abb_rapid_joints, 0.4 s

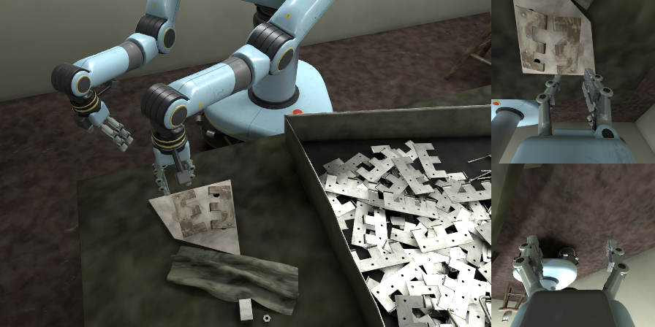R joints 55 0 70 0 -115 0, 600 -241 11, -19 0 -98, 0 -100 0, 104. L joints 74 -17 47 -7 -102 -122, 700 61 92, -1 -6 -100, 72 -69 3, 38. Torso joints 83. Camera 1131 456 782, -60 -30 -74, -45 89 0
T_ROB_R: MoveAbsJ [54.7,-0.1,70.3,-0.3,-114.7,0.0], vmax, fine, tool0;
T_ROB_R: g_MoveTo 104.0;
T_ROB_L: MoveAbsJ [74.3,-16.7,47.5,-6.6,-101.7,-121.7], vmax, fine, tool0;
T_ROB_L: g_MoveTo 38.2;
Set_torso [83.4];

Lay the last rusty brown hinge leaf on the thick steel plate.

Stop;
